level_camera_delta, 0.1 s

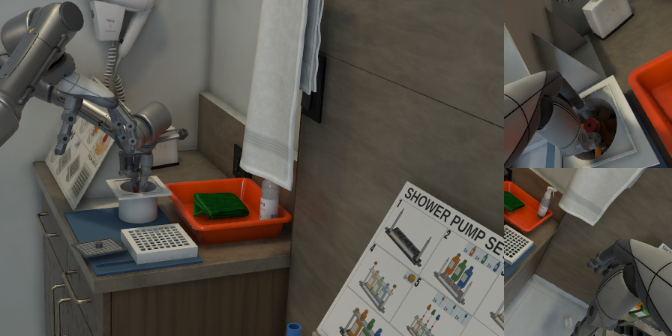R -265 457 1431, 0 100 0, 93 0 36, 104, tips 9 -10 133, 25 112 135, 7 113 135, -11 113 131. L -249 731 1958, 0 100 0, 52 -1 -85, 12, tips 15 -31 134, 16 -71 136, 7 -47 79, -11 -43 71. Base. Camera 818, 2 32 95, 100 -6 0

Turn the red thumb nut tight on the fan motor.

R500500500 L499500499501506500488t501493498i501508498m499500500r499500500 B500500500
